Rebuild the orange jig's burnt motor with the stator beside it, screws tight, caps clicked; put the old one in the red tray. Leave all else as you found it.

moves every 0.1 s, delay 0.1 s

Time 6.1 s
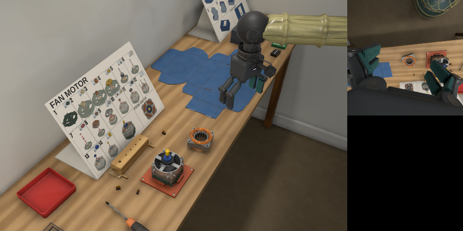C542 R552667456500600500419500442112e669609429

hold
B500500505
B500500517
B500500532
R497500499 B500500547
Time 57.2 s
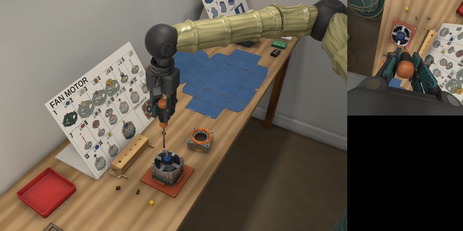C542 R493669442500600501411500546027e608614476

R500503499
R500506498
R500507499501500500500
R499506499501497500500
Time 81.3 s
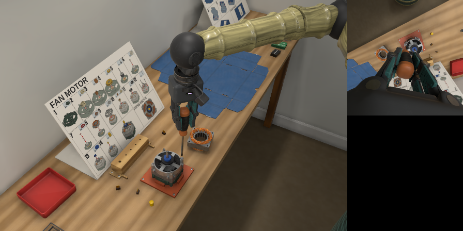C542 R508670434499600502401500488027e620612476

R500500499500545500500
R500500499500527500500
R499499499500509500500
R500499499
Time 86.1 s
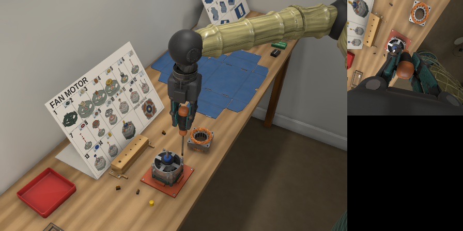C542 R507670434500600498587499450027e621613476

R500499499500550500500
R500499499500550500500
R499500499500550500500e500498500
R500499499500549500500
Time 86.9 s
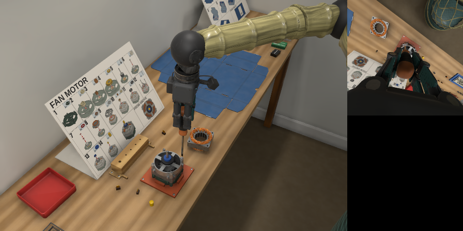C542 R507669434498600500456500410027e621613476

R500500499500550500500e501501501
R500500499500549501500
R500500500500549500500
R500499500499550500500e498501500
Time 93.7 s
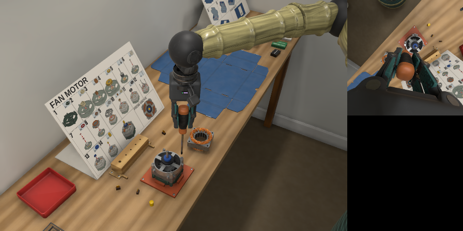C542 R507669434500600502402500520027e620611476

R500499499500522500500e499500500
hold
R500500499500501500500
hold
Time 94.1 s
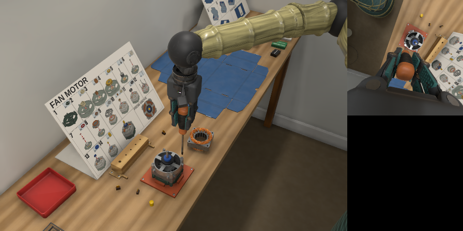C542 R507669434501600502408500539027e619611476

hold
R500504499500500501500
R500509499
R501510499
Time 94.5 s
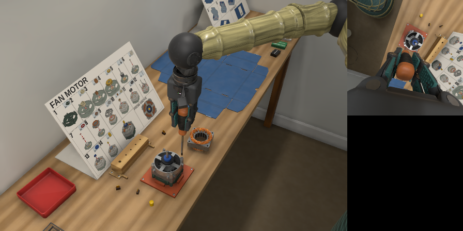C542 R507671434500600502408499540027e620612476

R500507500500496500500
R500503500500479500500
R500502499500460500500e501504500
R499502500500451500500
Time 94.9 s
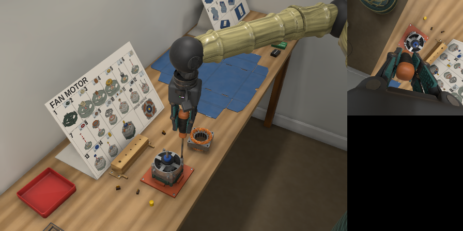C542 R508673434499600502400499510027e620612476

R499502500500449499500
R500502500500450500500e502504500
R500502499500449500500
R500502500500449500500
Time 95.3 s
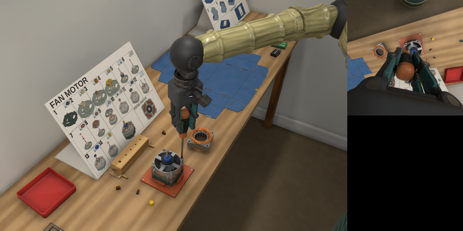C542 R508673434499600501421500439027e621613476

R499502500500449499500e499500500
R499502500500450499500
R500502499501449500500e500502500
R500502499501449500500
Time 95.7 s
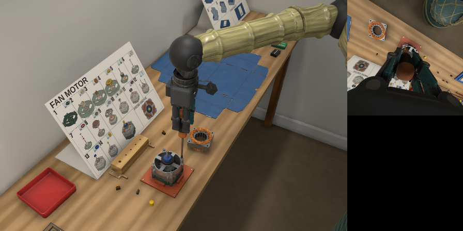C542 R507673434499600500485500401027e621613476

R500501500500449500500e499504500
R499501500500449499500
R499501499500450500500
R500501499501450500500e499500500
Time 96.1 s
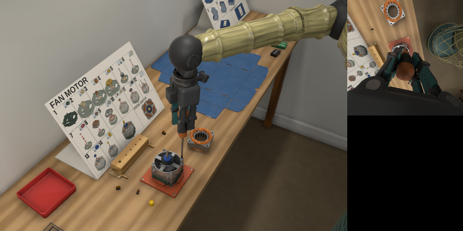C542 R507673434500600499557499418027e620613476

R500501499501449500500
R500501499500449500500e499503500
R499501500500450500500
R500501499500449500500
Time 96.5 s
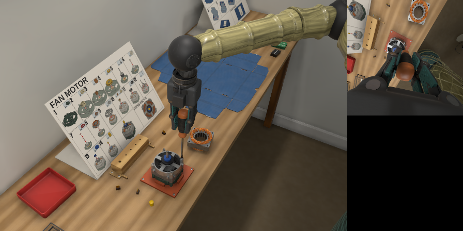C542 R507673434501600499598499480027e620614476

R500501499501450500500e499501500
R500501499501450500500
R500501499500450500500e500501500
R500501500500449500500
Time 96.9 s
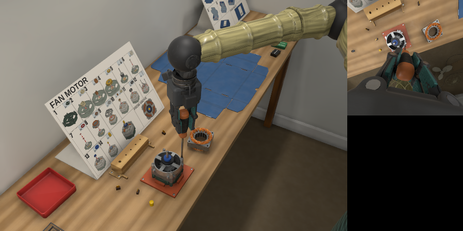C542 R507673434501600500585499553027e619613476

R500501499500449500500e499504500
R500501499501451500500
R500497499501465500500
R499491500500485500500
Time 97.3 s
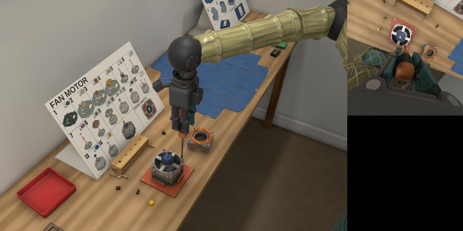C542 R507672434501600501534499594027e619614476

R499490500500509500500
R500495499500528500500e500499500
R500499499500541500500e499502500
R500500499500548500500
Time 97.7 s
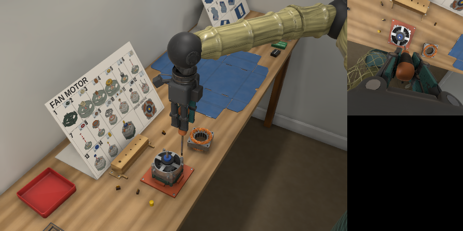C542 R507670434501600501564499577027e619613476

R500499500500551501500
R500499499500551501500e502501500
R500499499500552500500
R500500500499552500500
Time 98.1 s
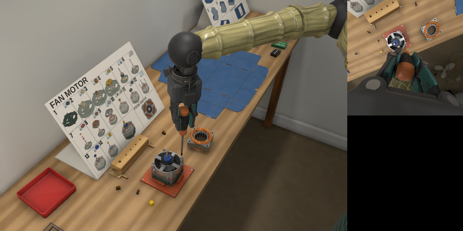C542 R507670434501600500599499510027e619613476

R499499500500551501500e502500500
R500499499500551500500
R500500499500552500500
R500500499500552500500e501499500
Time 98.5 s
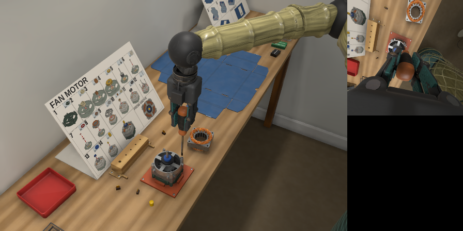C542 R507670434500600500578500438027e620612476

R500499499500552500500
R500499500500551501500e502501500
R500499500500552501500
R500500499499551500500
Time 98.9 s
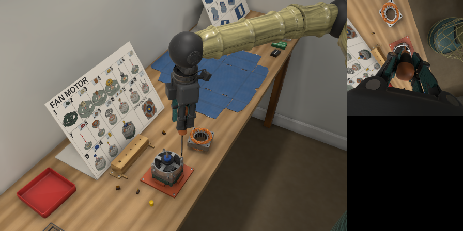C542 R507670434499600500512500401027e621612476

R500499499499551500500e500500500
R500499499500550500500
R500500499500549500500
R500500499500549501500e501500500
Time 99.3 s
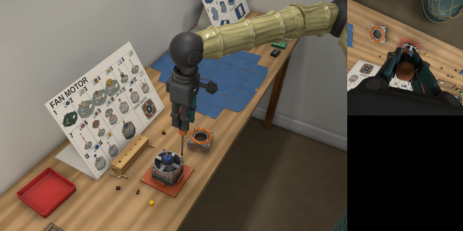C542 R507670434499600500440500420027e620611476

R500499499500550501500
R500499499500550500500e498500500
R500499499499549500500
R500500499499550500500e499502500
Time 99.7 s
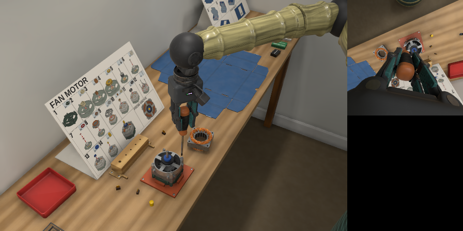C542 R507670434499600501402500482027e620611476

R500499500500551500500
R500500500500541500500
R499499499500521501500
hold
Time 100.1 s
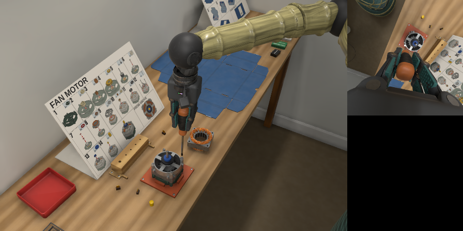C542 R507670434500600501408499538027e620611476

hold
hold
R501503500500500499500
R501506500
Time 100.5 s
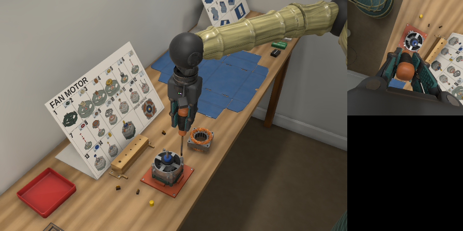C542 R507671434500600501408499539027e620611476

R501507499
R500506499501497500500
R500504500501479500500e499505500
R500502500500460499500e499504500
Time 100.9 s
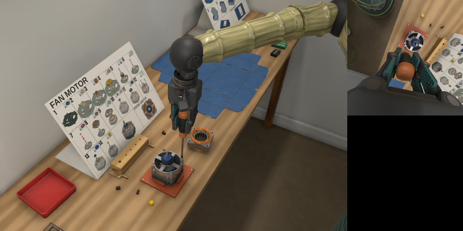C542 R508673434500600502404499526027e620612476

R500502500500452499500
R500502500500450499500
R500502500500449499500e500502500
R500502500500449499500
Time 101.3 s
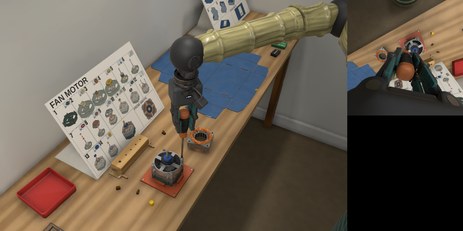C542 R508673434499600501411500455027e620612476

R500502500500449499500e500502500
R500502500500449499500
R501502500500449499500e500502500
R500502500500449499500
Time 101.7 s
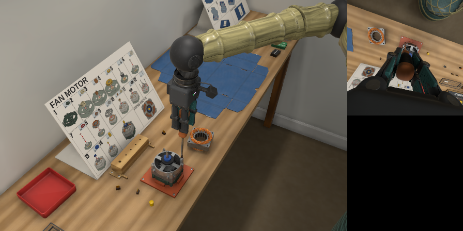C542 R507673434499600500467500406027e621612476

R500502500500450499500e498502500
R500502500500449499500
R500502500500449499500e498502500
R500502499500449499500
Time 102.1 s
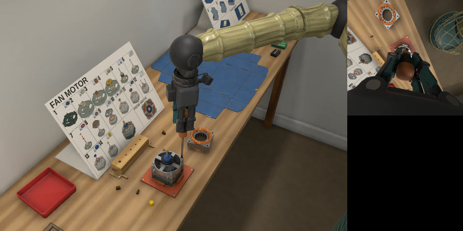C542 R507673434499600499540499409027e621612476

R500502499501449499500e498502501
R500502499500449499500
R500502500500450499500e497502500
R500502499500449499500
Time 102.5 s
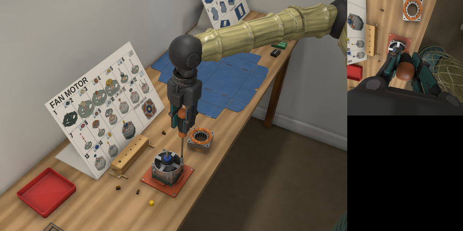C542 R507673434500600499592500461027e620613476

R501502499500449499500
R501502499500449499500e497503500
R501502499500449499500
R500502499500449499500
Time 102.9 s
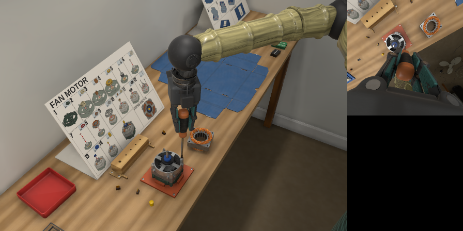C542 R507673434501600500593500536027e620613476

R500502499500449499500e497500500
R500502499501450499500
R501502500500450499500e499502500
R501498500500464499500
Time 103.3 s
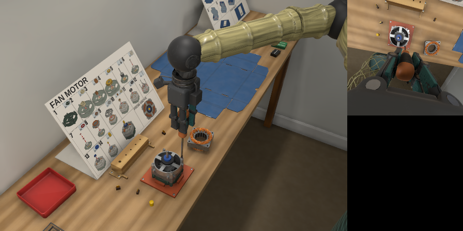C542 R507673434501600500543499590027e619613476

R501492500
R500490500501509499500
R499494499501528499500
R499498498500541500500e498502500
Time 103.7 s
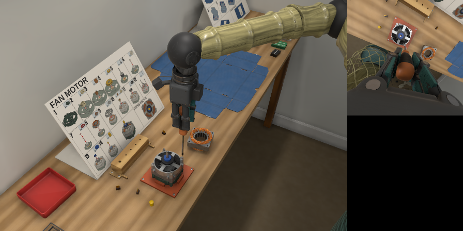C542 R507670434502600501550498586027e619612476

R499500499500548501500
R500500500500551501500
R501499500500551500500e502500500
R500499499500551500500
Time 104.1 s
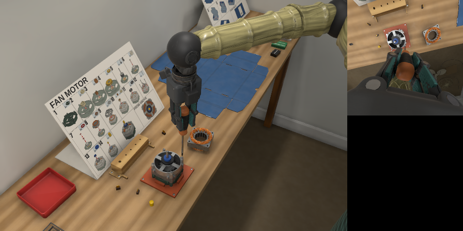C542 R507670434501600500595499530027e619612476

R500500500500552500500
R500500500500552500500e502500500
R500499500500551500500
R500499499501551500500
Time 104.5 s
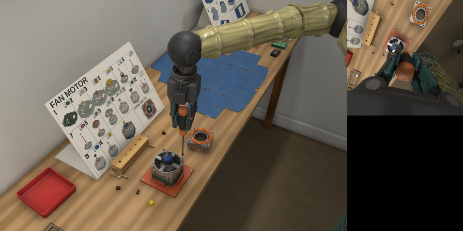C542 R507670434501600499589499454027e620612476

R500499499501552500500e501499500
R500500499500552500500
R500500500500551501500e503500500
R500499500500550501500
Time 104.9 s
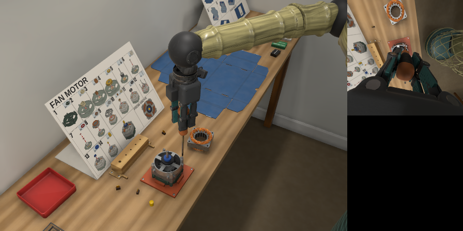C542 R507670434500600499530500405027e621611476

R500499499500549500500e499502500
R500499498500549500500
R500500499500549500500
R500500499500550500500e500498500
